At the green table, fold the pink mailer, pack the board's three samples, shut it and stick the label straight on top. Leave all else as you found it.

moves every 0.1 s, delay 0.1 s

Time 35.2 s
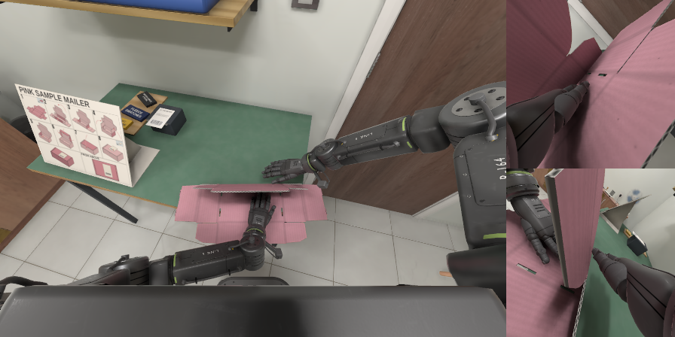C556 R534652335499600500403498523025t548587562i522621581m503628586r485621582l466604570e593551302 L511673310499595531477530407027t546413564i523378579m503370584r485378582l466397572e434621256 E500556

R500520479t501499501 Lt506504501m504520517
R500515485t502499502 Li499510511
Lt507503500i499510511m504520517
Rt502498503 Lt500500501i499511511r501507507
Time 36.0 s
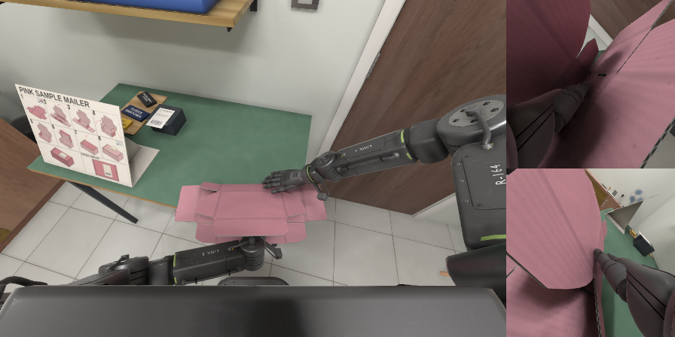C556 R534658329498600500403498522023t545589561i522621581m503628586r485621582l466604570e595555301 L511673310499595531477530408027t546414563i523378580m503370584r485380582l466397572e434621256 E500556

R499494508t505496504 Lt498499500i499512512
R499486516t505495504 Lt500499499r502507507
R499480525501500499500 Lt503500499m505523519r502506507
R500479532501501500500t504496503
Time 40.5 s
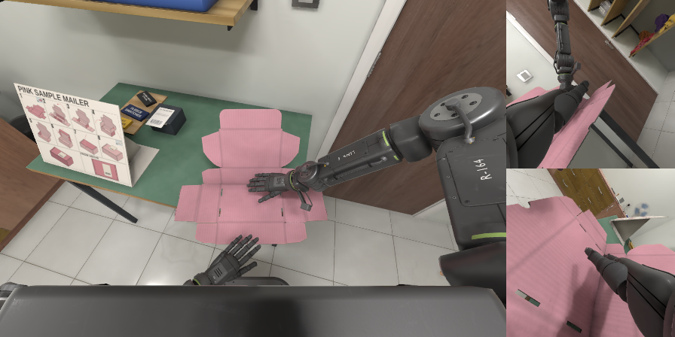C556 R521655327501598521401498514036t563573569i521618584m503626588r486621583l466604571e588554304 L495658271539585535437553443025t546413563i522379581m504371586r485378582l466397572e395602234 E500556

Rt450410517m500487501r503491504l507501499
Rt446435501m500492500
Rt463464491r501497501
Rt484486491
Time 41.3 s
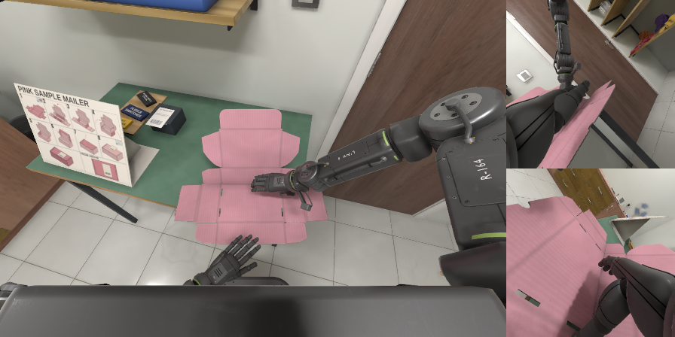C556 R521655327501598521401498514081t512469589i518610590m504611591r489611588l474604571e588554304 L495658271539585535437553443026t550415563i522380582m504371586r485378582l466397572e395602234 E500556

Lt498580533i496508507m499512504r503506504l505498498
Lt459589522i497507505m499511502r504509504l507498498
Lt447570505
Lt457542493m500505500
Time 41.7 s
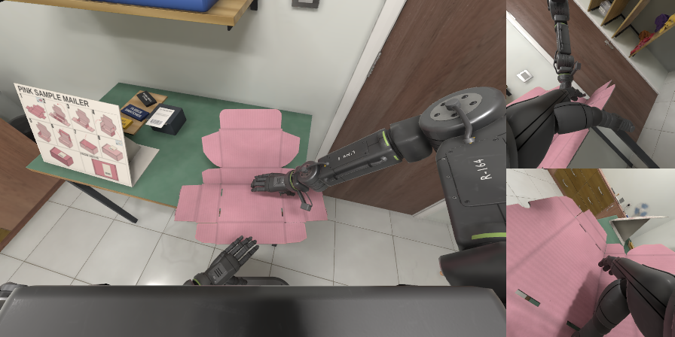C556 R521655327501598521401498514081t513469589i518610590m504611591r489611588l474604571e588554304 L495658271539585535437553443081t546502599i518389589m503385591r489387587l472395570e395602234 E500556

Lt478519490m500504500
hold
Rt500501502i500498502m500498502r500498501l501498503 Lt497501498i500502502m500503502r500502502l501501501
R500501498t500507506i500492506m500492506r500493506l502493507 L503503496501501499500t499494505i500507506m500508506r500507506l502505506
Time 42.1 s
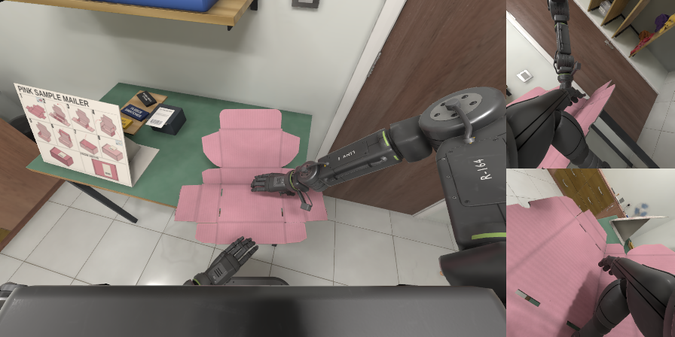C556 R521655327501598521401498514081t513469589i518610590m504611591r489611588l474604571e588554304 L495658271539585535437553443081t514531590i518390590m503390591r490389587l474395570e395602234 E500556

R500503498t500511508i500487509m500488509r500488509l502489510 L506508492t499489509i500512509m500512509r500512509l503509509
R500504498t500511507i500487509m500487509r500489509l501490509 L508512489502502498500t500490508i500513509m500512509r500512509l502508508
R500505498t500507505i500488508m500488508r500488508l500491508 L510515487502502498500t500493505i500514509m500512508r500512508l501509508
R500505498t500504503i500490506m500490506r500490506 L510516489502502498500t500496502i500507504m500510506r500511507l500509508
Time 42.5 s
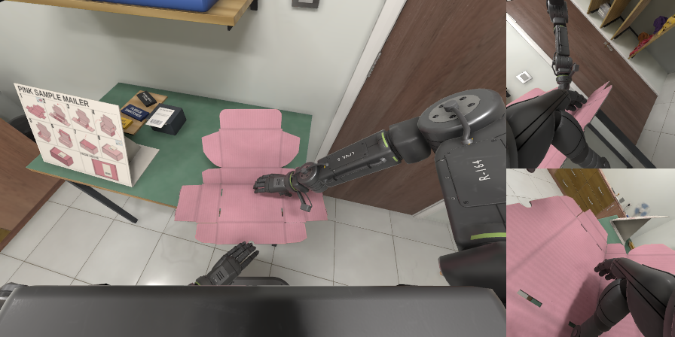C556 R521656326501598521401498514081t513479597i518597599m504598600r489599597l476594581e588555304 L497660269541584536437554445081t513521598i517402599m503401600r490401597l476404579e397603233 E500556

R500505499t500504502i500495503m500495503r500494503l500495503 L510516491501502498500t500496502i500507504m500505503r500505503l500505504
R500505499t500505503i500496502m500496502r500496502 L511516495t500495503m500504502r500504502l500504503
R500505500t500507504 L511517498501501499500t500493504l500502501
R500507499t500502500i500496501m500497500 L511517500t500498500i500504502m500503501
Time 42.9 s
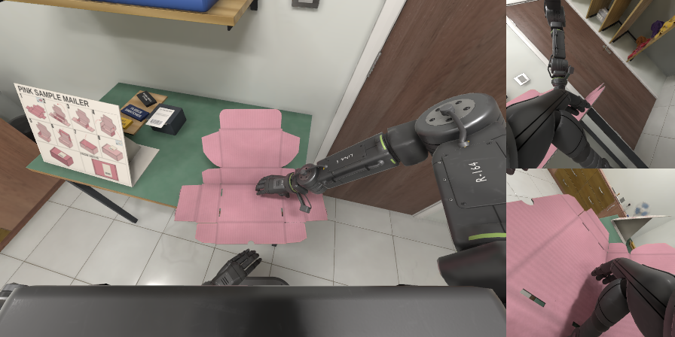C556 R521658326501598521401498514081t513485601i518590604m504591605r489591602l476588585e588557304 L500665266543583536437556446081t513515601i517411604m503409605r490409601l476412585e400606232 E500556

R501509499t500499499i500499500m500499500l500502499 L511517501t500501499i500499500m500501500
R501512499t500503501i500501500l500501500 L509516510t500498501i500499500
R501513499 L508514521m500499500l500501501
R501512499t500503502m500501500 L506506528
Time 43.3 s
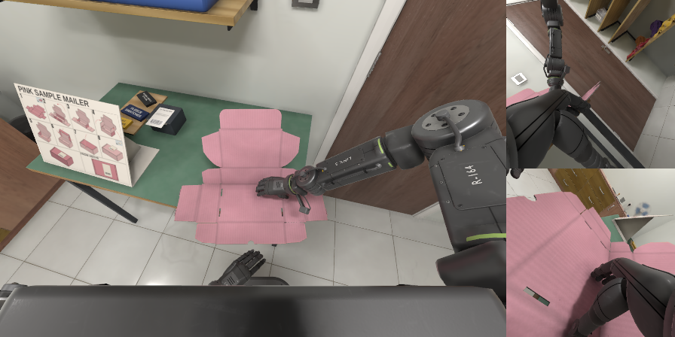C556 R521661327500598522401497514081t513486602i517589604m504589605r489590602l476589585e588560304 L503671268544582537437557447081t513513602i517412604m503411605r490410602l476412586e404610233 E500556

Rt500504502 L504497528l501500500
Rt502505502 L503484522500498500500l500499500
Ri502500500m501500501 L502473517500497500500
Rt503507502i503500500 L502465518499494501500r498494499e493496501
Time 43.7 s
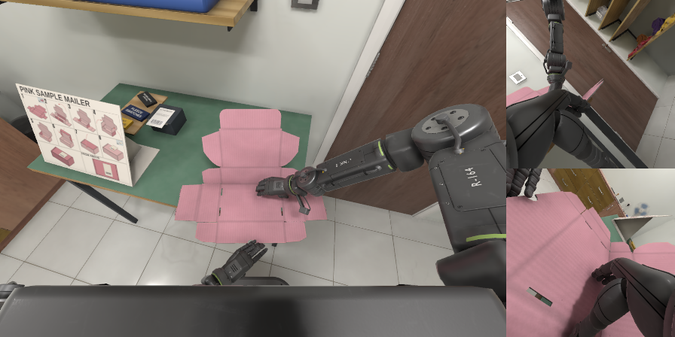C556 R521661327500597522401497514081t510485601i516589604m502590604r489590602l476589585e589561304 L505670276543582537437557447081t513511603i518411604m503410605r494417603l477413586e406611238 E500556

Rt504508503m502500502 L503463523498492501500r494490498e495497505
Ri503500500m502501500 L504466530497489502500r493487497e500500511
Rt503512504i502497501m502499500 L505472537496487503500r491485497
Rt503516504i501494502m502498500 L506481542494485504500r490485496
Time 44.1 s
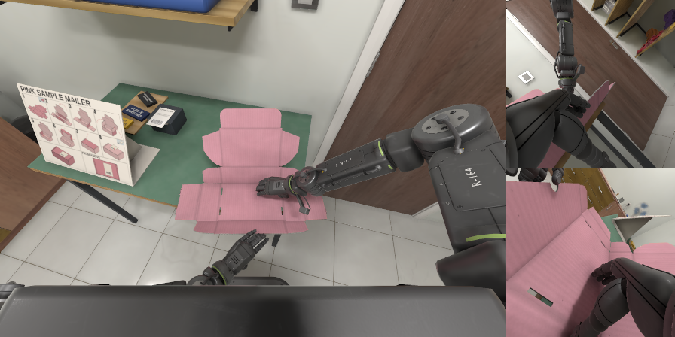C556 R521661328500597523401497515081t510485601i516590604m502590604r489590602l476589585e589561305 L506658282540583540441556442081t513511603i518411604m504410605r494415603l476412586e405610239 E500556

Rt503517505 L507489541494484504500r492489497l501502501
Rt503518505i501493503m501497501 L507497540493483504500r493490497l501502501
L507504538493483504500r493492497l501504502
L506509533494485504500l500501501
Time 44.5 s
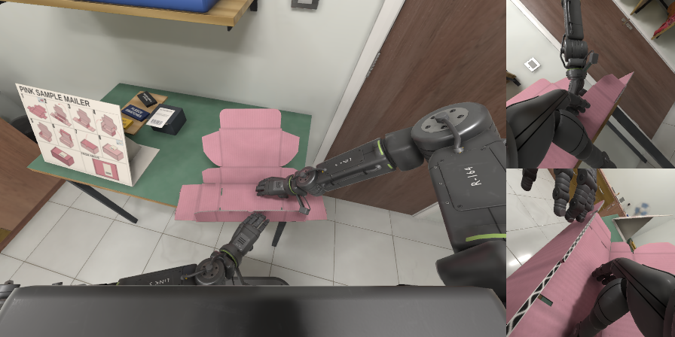C556 R521661327500598522401497514081t510486602i516590604m502590604r489590602l476589585e588561305 L508655294528587541451550428081t513510603i518411604m503410605r489407602l476412585e411614244 E500556

Rt503515504 L504512528494488504500r495496498l500500501
Rt503514504i501494502m501498501 L502510520
Rt503513504i501495502 Lr497498499
hold
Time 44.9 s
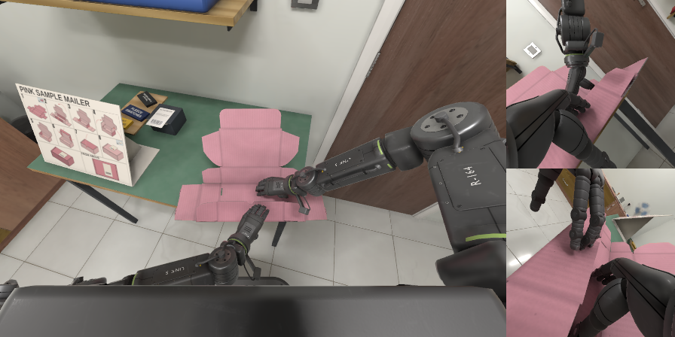C556 R521661327501598522401497514081t510486602i516590604m502590604r489590602l476589585e588561305 L509658300522589540457545422081t513510603i518411604m503410605r488408601l477414587e417617246 E500556

Rt503512504 Lr496497499
Lr496497499
Rt503511504i502496502
Rt503510503m502499501 L498504504t500502499i500498499m500498499r496495498l500497498
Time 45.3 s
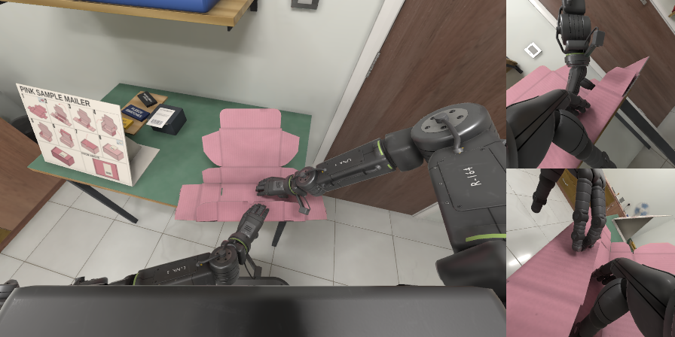C556 R521661327500597522401497514081t509487602i516589604m502590604r489590602l476589585e589561305 L509658301521589540457546422081t513510603i518411604m504411605r489409601l477414587e417617246 E500556

Rt503509503i502497501 L497499496500502499500t500509496i500492496m499491495r496490495l500493495
Rt503507503i502498501 L495492485502507498500t498510495i500490494m499490494r496485491l499489492e483491496
Rt503506503 L491487473504512497500m499490493r496484491e472485493
R500510501i502499500 L487486464504516496500t500504497m500495497r498489493
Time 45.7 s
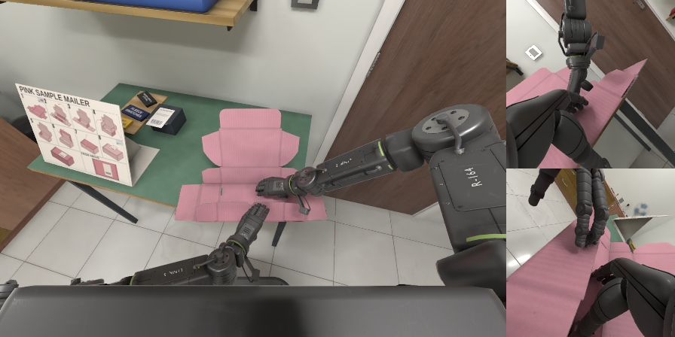C556 R521661327500598522401496514081t510486601i516589604m502590604r489590602l476589585e589561304 L508657298524588541455547424081t512519600i518403600m503403601r487399596l477407582e416617245 E500556

Rt503505502 L479487463503516497500m500498500r499495497
L470488466501514498500m500500501r501501500
Rt503507502 L459488476495510503500r503506504l500499499
Rt503507502 L449487487490506508500m500501500r504507504
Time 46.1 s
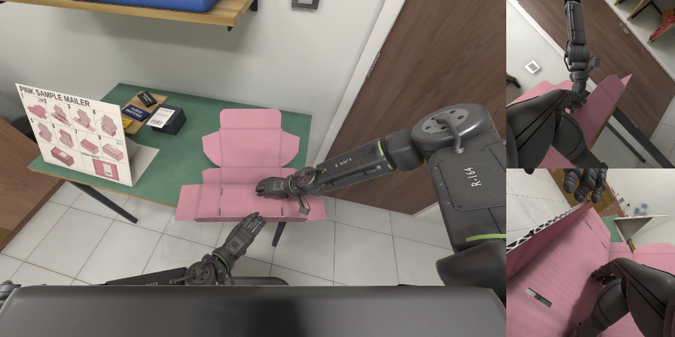C556 R521661327500598522401497514081t510485601i516588604m503589604r489590602l476589585e589561304 L502652287533586540445551434081t512521598i518401598m503399599r486393592l476403579e405610241 E500556

Rt503507503 L442486496485503512500
Rt503506502i501501500 L438486501484501514500r501503502e455441518
L435486502484501514500
L434486503486500513500
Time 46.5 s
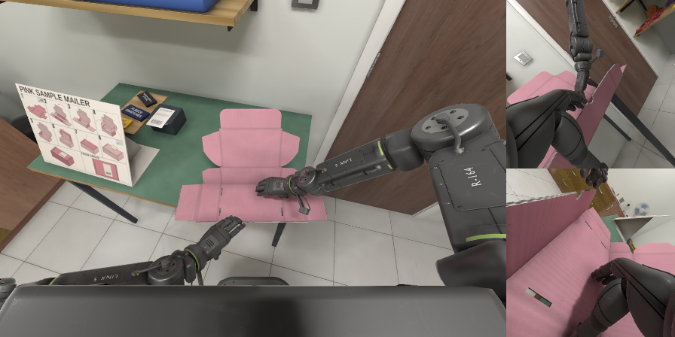C556 R521661327500598522401497514081t510485601i516588604m503589604r489590602l476589585e589561304 L484648284523594526437535430081t512521598i518401598m503400599r489399596l476404579e390595244 E500556

Rt503506502 L434486504488500511500
Ri501499500 L436487508489499509500
Rt502511503i501497501m501498501 L441488515489498509500
Rt502516505i501494502m501497502 L446490523489496509500
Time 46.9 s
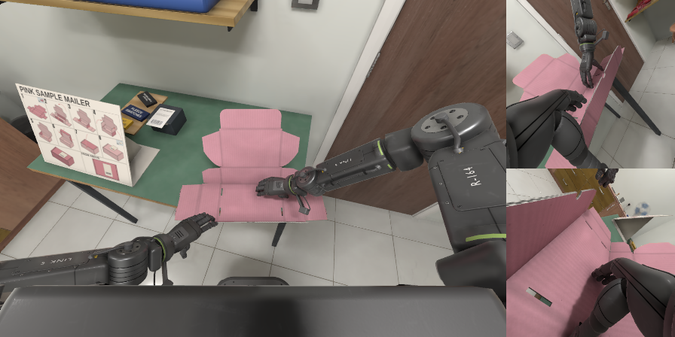C556 R521661327500598522401497514081t510485601i516590604m502590604r489590602l476589585e589561304 L463644285512598513434517427081t512521598i518401598m503400599r489400596l476404579e379574245 E500556

Rt503520506i501491503m501495502 L452491533488494510500
Rt503521505 L457493542487493510500
Rt503515504i501494502m501497501 L464495548486494509500
Rt503512503i501496501m501498501 L470497552485495508500
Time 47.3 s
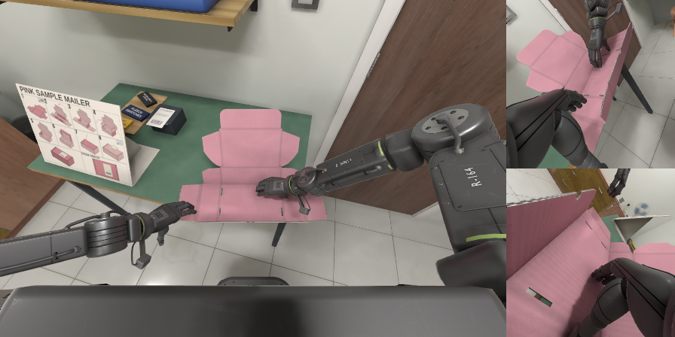C556 R521661327500598522401497514081t510487602i516588604m502589604r489590602l476589585e589561304 L447642295501600501437501422081t512521598i518401598m503400599r489400596l476404579e376562245 E500556

Rt503510503i501498501 L478502555484499504500
Rt503508503m501499501 L485505558484502501500
Rt503507503i502500500 L492509560484505497500
Rm501500501 L496512562484507494500
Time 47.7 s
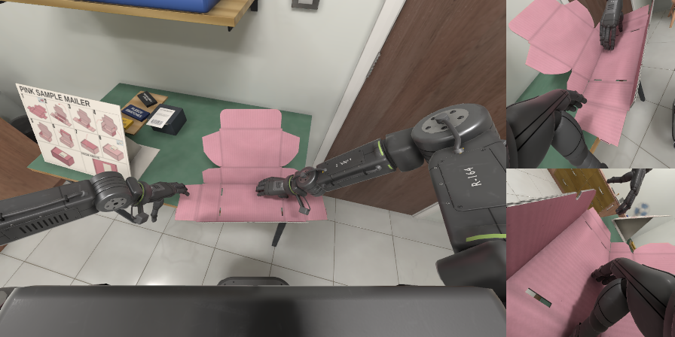C556 R521661327500598522401497514081t510486602i516588605m502589604r489590602l476589585e589561304 L440643311496599484439484422081t512521598i518401598m503400599r489400596l476404579e378565252 E500556

Rt503506502 L499514563484507492500
Rt503505502i501501500 L500514563484508491500
L501515563484507490500
L501515562485507490500
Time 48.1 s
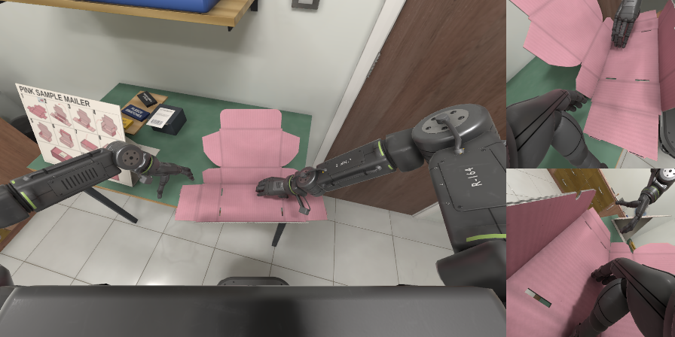C556 R521661327500598522401497514081t510485601i516588605m502589604r489590602l476589585e589561304 L439647330501594466432476431081t512521598i518401598m503400599r489400596l476404579e386574268 E500556

Rm501501501 L501511547489505492500
L501507528
Rt503505502
Ri501500500
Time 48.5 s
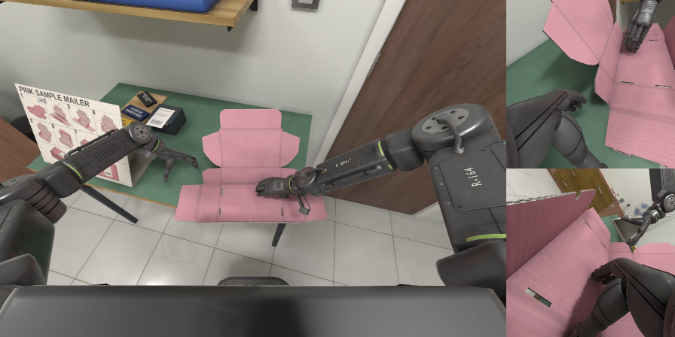C556 R521661327500598522401497514081t510485602i516589604m503589604r489590602l476589585e589561304 L439650343507589455426475438081t512521598i518401598m503400599r489400596l476404579e400581283 E500556

L500501501
hold
L501501500
L514504497500500500500
L529508493500500499500e503503501
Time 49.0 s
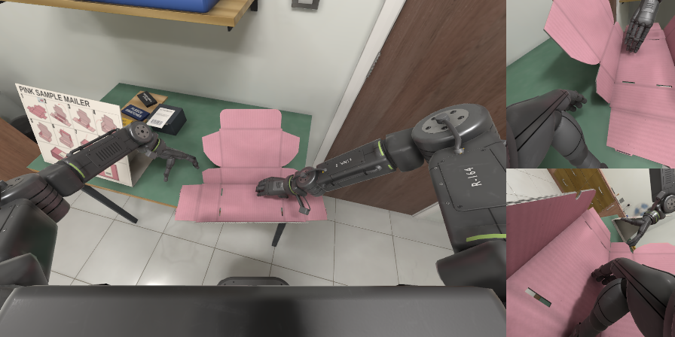C556 R521661327500598522401497514081t510485602i516589604m503589604r489590602l476589585e589561304 L439650344507589455426475438081t512521598i518401598m503400599r489400596l476404579e401582284 E500556

L533506483501500497500
L525499473501499494500
L516493464503497492500
L513490459505495490500
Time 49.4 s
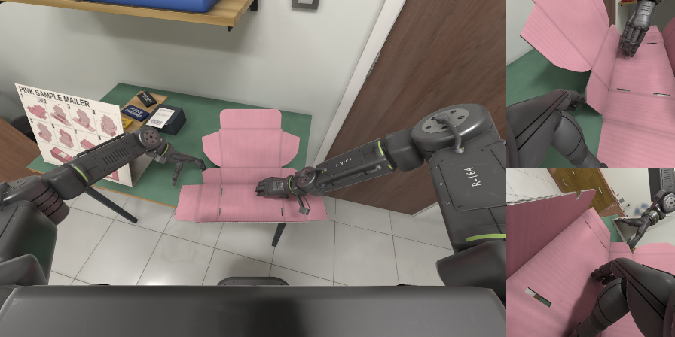C556 R521661327500598522401497514081t510485602i516589604m503589604r489590602l476589585e589561304 L447651340509589456425477438081t512521598i518401598m503400599r489400596l476404579e399582282 E500556

L518493459508492491500
L525497462511490492500i501500500
L534501468514489495500
L539504474515489498500i502500500
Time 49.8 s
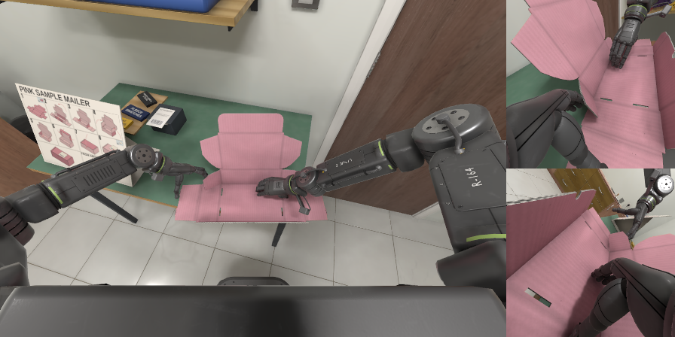C556 R521661327500598522401497514081t510485601i516588604m503589604r489590602l476589585e590561304 L453649328520591464429488431081t512521598i517401598m503400599r489400596l476404579e390581271 E500556

L537506479514491499500
L531508483513493499500
L514511481510494498500i502500500
L497514477507494496500
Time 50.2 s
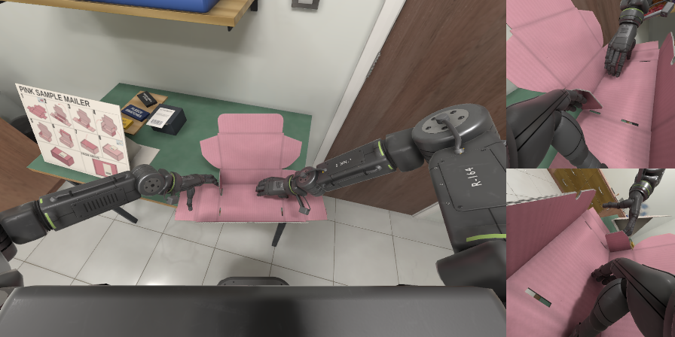C556 R521661327500598522401497514081t510485601i516588604m503589604r489590602l476589585e589561304 L463651321524595481437501423081t512521598i517401598m503400599r489400596l476404579e388582265 E500556

L487513475506491495500
L485509475506488494500
L488504478507483494500
L491501481507480494500
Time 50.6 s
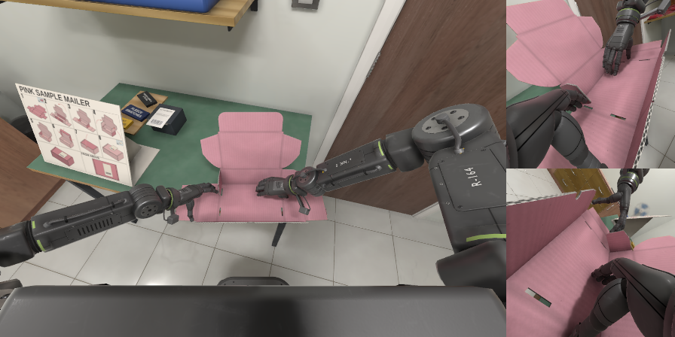C556 R521661327500598522401497514081t510485601i516588604m503589604r489590602l476589585e589561304 L462655314530595491444510418081t512521598i518401598m503400599r489400596l476404579e385583256 E500556

L494500487506477496500i499500500
L495500494504476498500
L495500499502474500500e518531454
L496501502501473501500e523532458
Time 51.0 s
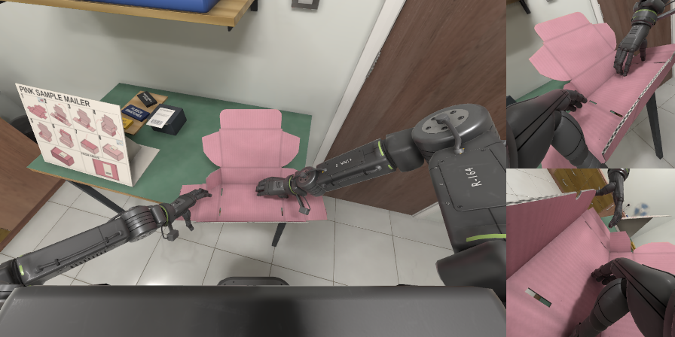C556 R521661327500597522401497514081t510485601i516589604m503589604r489590602l476589585e589561304 L460655310536593505465518408081t512521598i518401598m503400599r489400596l476404579e386589240 E500556

L497501502501473501500
L498501503500473501500
L497501506499473501500
L497500512496474500500
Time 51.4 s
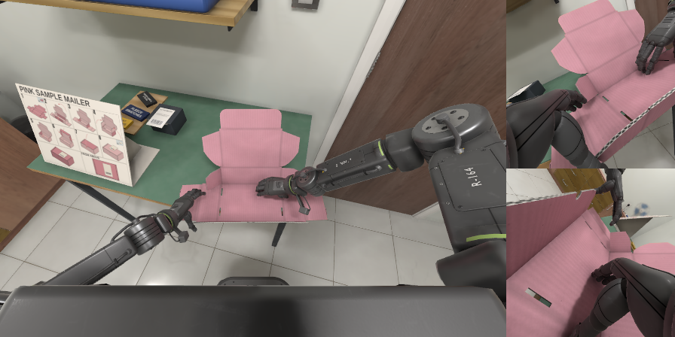C556 R521661327500597522401497514081t510485602i516589604m503589604r489590602l476589585e589561304 L459654310532593517495519402081t512521598i518401598m503400599r489400596l476404579e396601225 E500556

L498501520493476500500
L501501528490480499500
L511503529488488499500
L524505527488497499500
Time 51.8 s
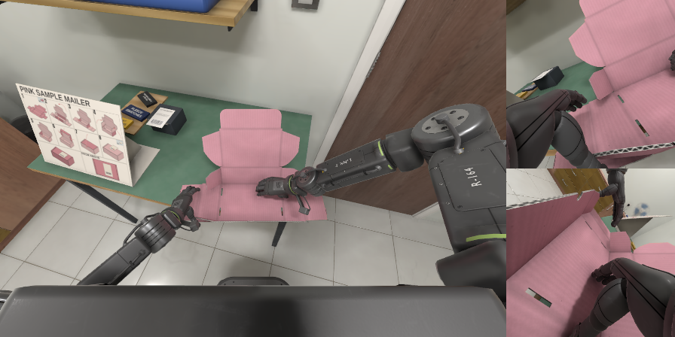C556 R521661327500597522401497514081t510486602i516589604m502589604r489590602l476589585e589561304 L457654315529594519518514403081t512521597i518401598m503400599r489400596l476404579e403608225 E500556

L537507519490506501500t501500500
L544507512493512502500
L548506507496514503500
L550505504499514503500t501500500e523513526
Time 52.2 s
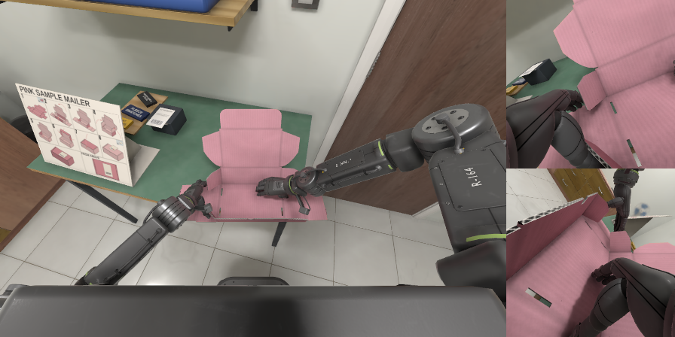C556 R521661327500597522401497514081t510485602i516589604m502589604r489590602l476589585e589561304 L466656321528596508517503402081t512521597i518401598m503400599r489400596l476404579e410614236 E500556

L551504502499511503500t503500500
L551503501t508500501
L529502501500503501500t510501501
L498500501t507501500i502500500
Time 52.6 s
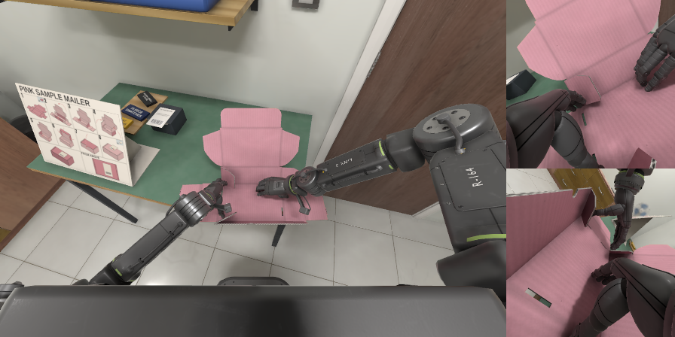C556 R521661327500597522401496514081t510485601i516588604m502589604r489590602l476589585e590561304 L481657322526597503504502400081t510520598i516401598m503400599r489400596l476404579e418618243 E500556

L470498501
L456497501t501501499i501499500
L452494501
L452494501t498501499
